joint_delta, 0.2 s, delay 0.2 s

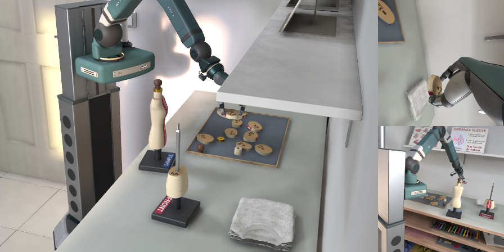R joints -1 34 104 -10 -52, 709 -1 260, 40 -46 -79, 76 65 1, 26, tips 15 17 124, 15 74 125, 6 44 66. Torso joints 730. Base. Camera 1542 -1178 861, -60 68 -42, 74 67 3

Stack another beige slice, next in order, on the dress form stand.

R582483448575503485t500506499i501495499m500500500 B500500500
